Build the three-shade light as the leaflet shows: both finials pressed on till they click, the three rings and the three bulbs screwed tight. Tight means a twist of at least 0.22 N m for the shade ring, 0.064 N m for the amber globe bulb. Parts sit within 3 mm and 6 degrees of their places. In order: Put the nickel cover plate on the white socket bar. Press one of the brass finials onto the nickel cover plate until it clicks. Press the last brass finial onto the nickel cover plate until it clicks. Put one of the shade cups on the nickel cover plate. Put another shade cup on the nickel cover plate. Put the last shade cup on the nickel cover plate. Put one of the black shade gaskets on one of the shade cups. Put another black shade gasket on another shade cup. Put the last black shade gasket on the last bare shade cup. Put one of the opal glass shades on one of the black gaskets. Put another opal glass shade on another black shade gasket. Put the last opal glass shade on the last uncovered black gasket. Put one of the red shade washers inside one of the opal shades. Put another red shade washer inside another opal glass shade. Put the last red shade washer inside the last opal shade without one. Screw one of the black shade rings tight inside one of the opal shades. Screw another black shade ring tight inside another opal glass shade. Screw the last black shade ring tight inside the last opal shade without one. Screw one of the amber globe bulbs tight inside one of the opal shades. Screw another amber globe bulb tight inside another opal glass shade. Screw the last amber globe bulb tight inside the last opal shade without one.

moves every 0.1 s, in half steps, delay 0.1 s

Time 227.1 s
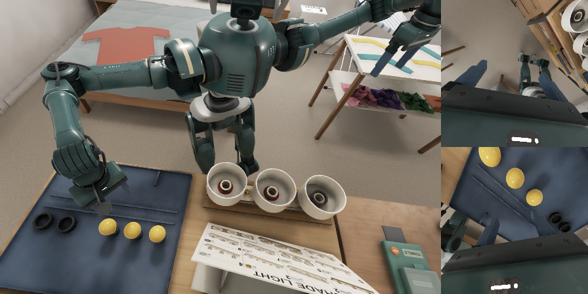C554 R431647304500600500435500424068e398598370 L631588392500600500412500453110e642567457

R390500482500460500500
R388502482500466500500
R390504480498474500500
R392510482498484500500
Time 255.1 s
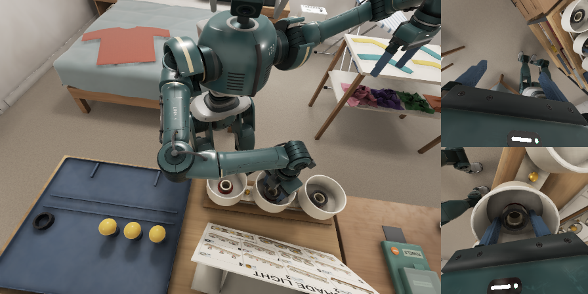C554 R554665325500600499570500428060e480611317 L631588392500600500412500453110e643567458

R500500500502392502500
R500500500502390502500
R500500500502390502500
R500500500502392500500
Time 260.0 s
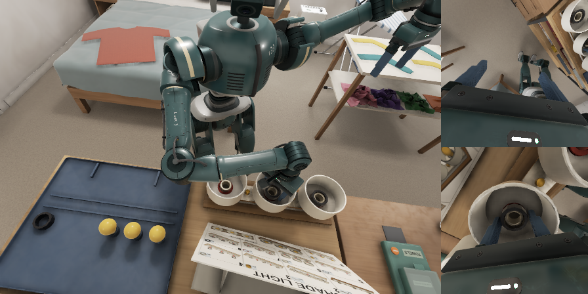C554 R554665325500600500429500571060e480620320 L631588392500600500412500453110e643567458

R500500498500476500500
R500500498500436500500
R500500500500406502500
R498500500502396502500
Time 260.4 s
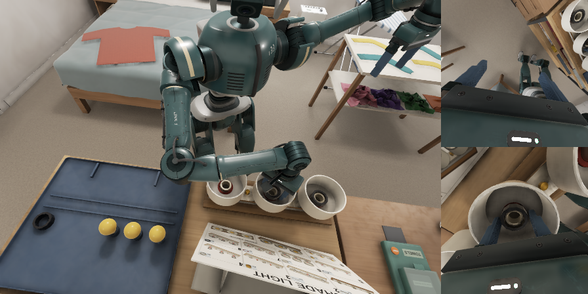C554 R554665324500600500416500554060e480620319 L631588392500600500412500453110e643567458

R500500500502394502500
R500500498502394502500
R500498500500394500500
R500500500500394500500
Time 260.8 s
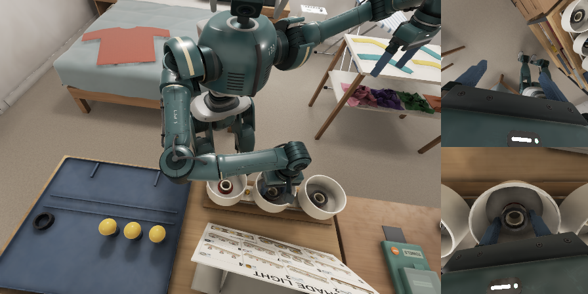C554 R554665324500600500405500470060e480616318 L631588392500600500412500453110e643567458

R500500500502394502500
R500500500502394502500
R500500500500394502500
R498500500500394502500
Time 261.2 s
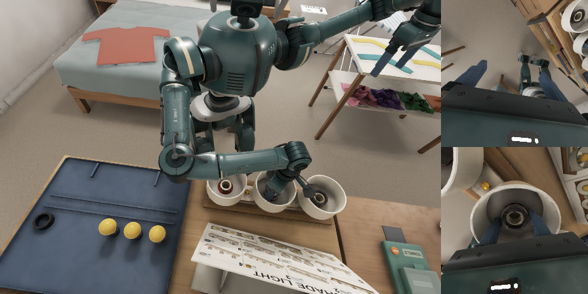C554 R554665325500600500445500416060e480614318 L631588392500600500412500453110e643567458

R500500500502394500500
R500500500502394500500
R500500500502394502500
R500500500500394502500
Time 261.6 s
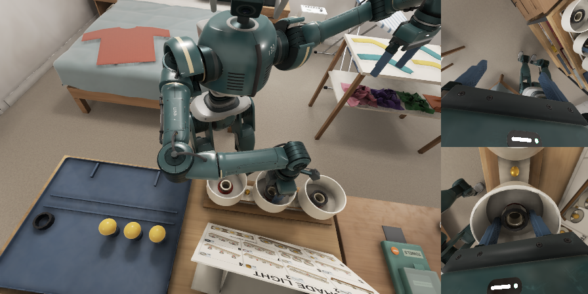C554 R554665324500600500520500402060e479612318 L631588392500600500412500453110e643567458

R500500500500394502500
R500500500502394502500
R500500500502394502500
R500500500502394502500
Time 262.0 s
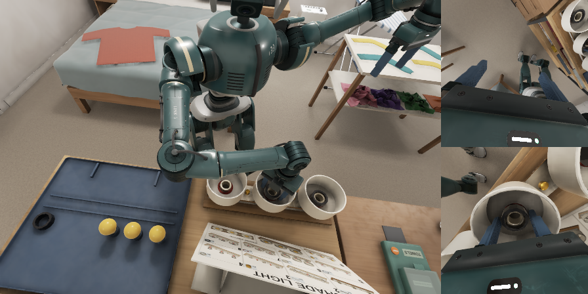C554 R554665325500600500584500445060e479610317 L631588392500600500412500453110e643567458

R500500500502394502500
R500500500502394500500
R500500500500394500500
R500500500500394502500
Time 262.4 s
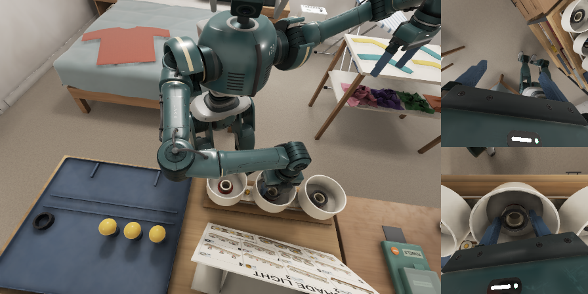C554 R554665325500600500598500520060e479609317 L631588392500600500412500453110e643567458

R500500500500416502500
R500500500502458502500
hold
R500500500500500500500
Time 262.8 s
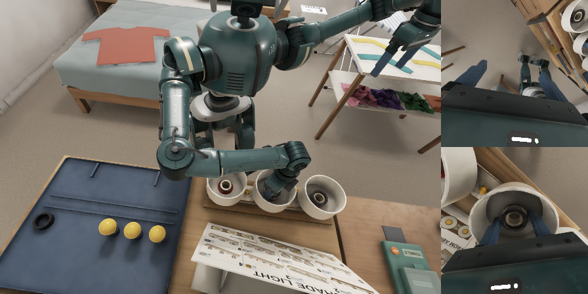C554 R554665325500600500571500571060e479608317 L631588392500600500412500453110e643567458

hold
R500500500500500500497
R500500500500500500500
R500500500500500500497
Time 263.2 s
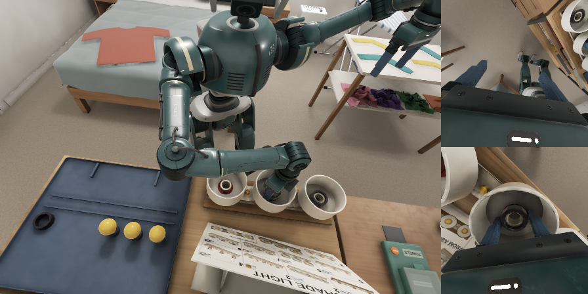C554 R554665325500600500571500571057e479608317 L631588392500600500412500453110e643567458

hold
R500500500500500500497
hold
R500500500500500500497
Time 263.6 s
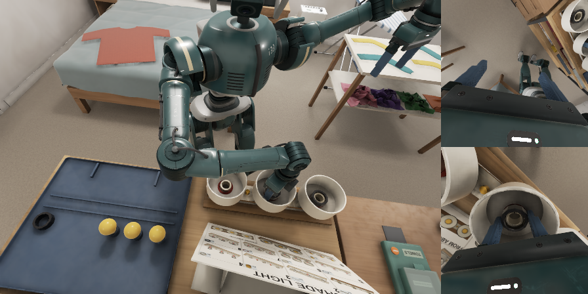C554 R554665325500600500571500571052e479608317 L631588392500600500412500453110e643567458

hold
R500500500500526500500
R500500500498570498500
R500500500498600498500
R500500500498610498500
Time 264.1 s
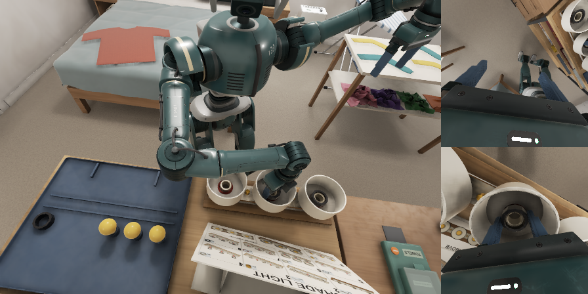C554 R554665325500600499590500544052e479608317 L631588392500600500412500453110e643567458

R500500500500612498500
R500500500500614498500
R500500500498614498500
R500500500498612498500
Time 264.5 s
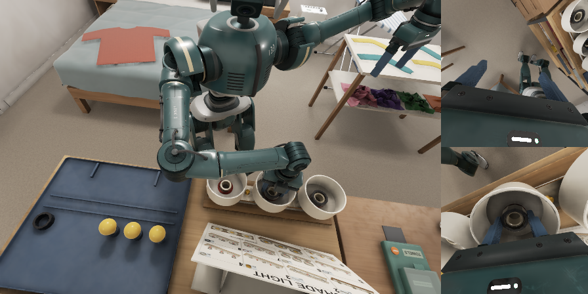C554 R554665325500600500593500463052e479610317 L631588392500600500412500453110e643567458

R500500500498612498500
R500500500500612498500
R498500500498612498500
R498500500498612498500
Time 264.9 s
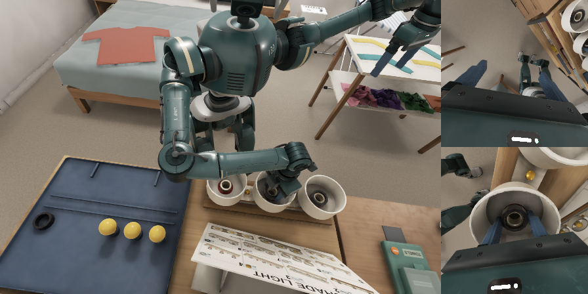C554 R554666324500600500536500407052e480612318 L631588392500600500412500453110e643567458

R498500502498614498500
R498500502498614498500
R498500502498612498500
R500500502498612500500
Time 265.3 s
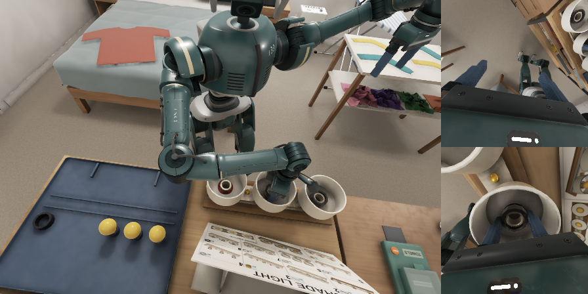C554 R554666324500600500455500411052e479615318 L631588392500600500412500453110e643567458

R500500502498612500500
R500500502498612498500
R500500502498612498500
R500500502500612498500
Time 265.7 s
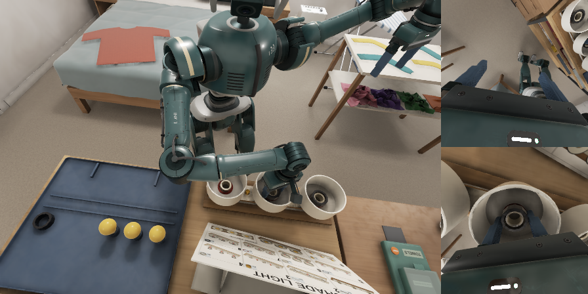C554 R554666324500600499404500473052e480617319 L631588392500600500412500453110e643567458

R500500504500612498500e500508502
R500500504500612498500
R500500504500588498500
R500500502500544500500
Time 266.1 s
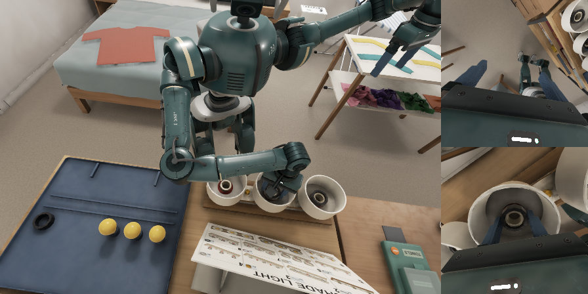C554 R554666324500600500414500551053e480620319 L631588392500600500412500453110e643567458

hold
hold
R498500498500502500515
hold
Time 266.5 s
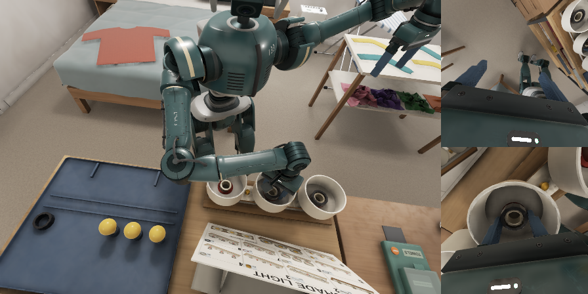C554 R554666325500600500420500560053e480621320 L631588392500600500412500453110e643567458

hold
R500500500
hold
hold
R500482500
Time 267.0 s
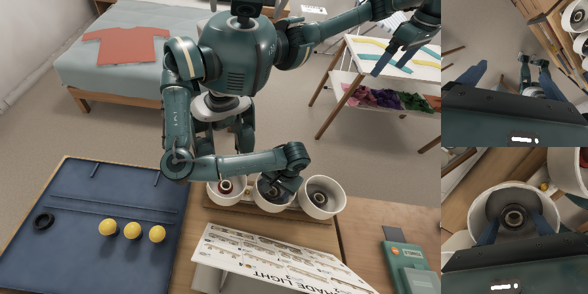C554 R554666324500600500420500560068e480621320 L631588392500600500412500453110e643567458

R500460500
R496434500e499446488
R482422499e487426485
R447430492e453434487
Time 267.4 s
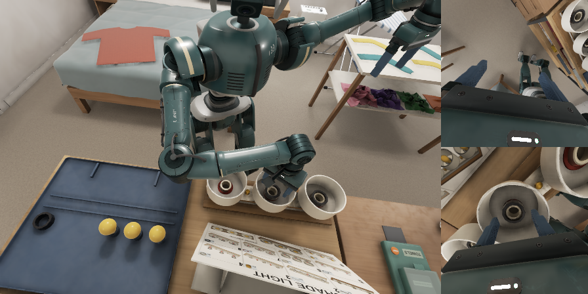C554 R553656324500600500420501560068e480615318 L631588392500600500412500453110e643567458

R413452488500496500500e417462494
R393474486502490500500e394484502
R389490486502482502500
R389498484502472502500
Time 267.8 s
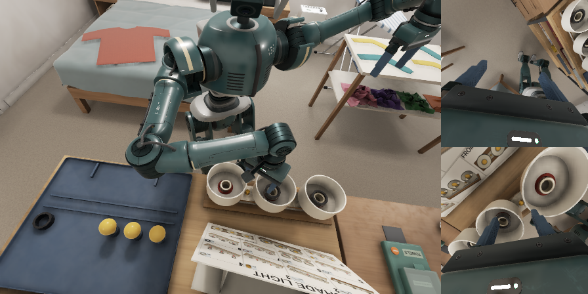C554 R535647322501600500417501556068e464606317 L631588392500600500412500453110e643567458

R387500484502466500500
R387500486500462500500
R387500486500460502500
R387500484502460502500
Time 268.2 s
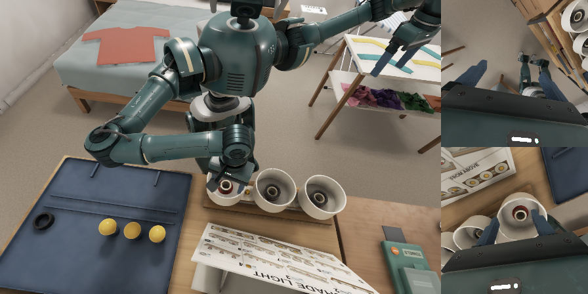C554 R510646319501600499406501533068e440605323 L631587392500600500412500453110e642567458

R387502484502460502500
R387502486502460500500
R389500486500460500500
R389500484500460500500
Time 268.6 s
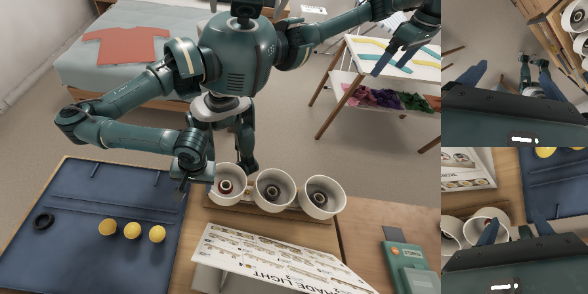C554 R483646315501600500400501501068e414603342 L631588392500600500412500453110e642567458

R389500484500460500500
R389500484500460500500
R389500486500460502500
R389500486500460502500
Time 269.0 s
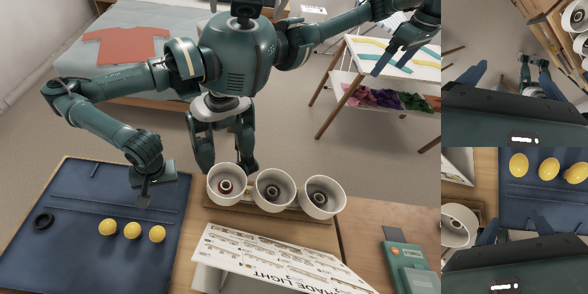C554 R462646312501600500403500475068e404599356 L631588392500600500412500453110e642567458

R387502484500460500500
R387502484500458500500
R389500486500458500500
R389500486500460500500
